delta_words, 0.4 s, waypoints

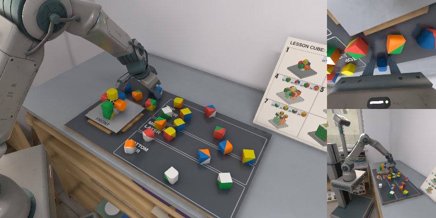R -34 542 731, 31 91 27, -65 0 76, 39. Camera 1351, 0 65 76, 100 -1 0

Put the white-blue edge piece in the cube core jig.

R down 1 tipaway 0 close 39
